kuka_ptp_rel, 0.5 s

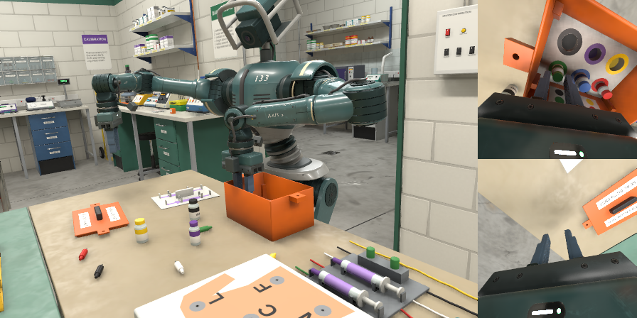R joints 109 53 -103 96 -79 91 -98, 479 -283 167, -1 0 -100, 65 76 -1, 30. L joints 87 55 -95 127 84 -85 71, 356 194 62, 0 0 -100, 1 100 0, 27. Torso joints 385. Base. Camera 971 850 383, -66 -71 -24, -72 69 -7

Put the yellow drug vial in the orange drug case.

R: PTP_REL {A1 -0.28, A2 0.11, A3 -0.14, A4 0.19, A5 -0.23, A6 -0.38, A7 0.05}
L: PTP_REL {A1 2.91, A2 0.18, A3 1.05, A4 0.45, A5 3.39, A6 -1.77, A7 0.01}
L: GRIP(26.5)
SET_torso({t1 3.2})
